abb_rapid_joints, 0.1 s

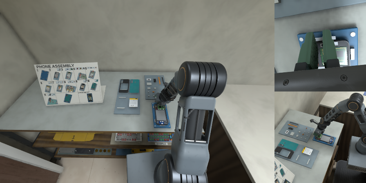R joints 11 27 123 52 10 -53, 508 -56 45, 42 7 -91, -11 -99 -12, 12. Torso joints 513. Base. Head -6 47. Camera 19 158 691, 68 -7 -73, -11 -99 0
MoveAbsJ [10.5,27.3,122.6,52.4,10.3,-53.0], vmax, fine, tool0;
g_MoveTo 11.8;
Set_torso [513.2];
Set_base [0.0,0.0,0.0];
Set_head [-6.1,46.9];

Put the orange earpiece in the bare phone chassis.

MoveAbsJ [10.5,27.1,122.6,51.7,10.4,-52.3], vmax, fine, tool0;
